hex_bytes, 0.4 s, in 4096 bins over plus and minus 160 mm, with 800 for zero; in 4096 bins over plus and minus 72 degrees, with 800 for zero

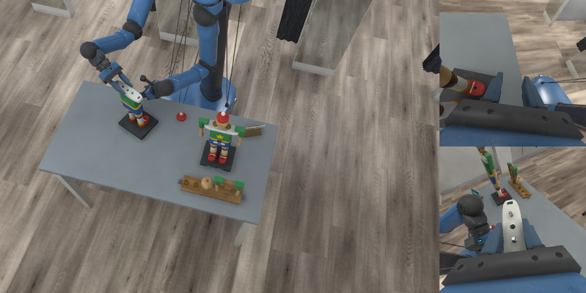R -354 1328 944, 67 56 -48, -58 0 -81, 41. L -313 1517 1066, -60 70 39, 54 0 84, 42. Base. Camera 1637, 5 89 45, 100 -5 0

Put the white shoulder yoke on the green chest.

7FC7F98078008008007054A75A365890E79D6E08E9800800800
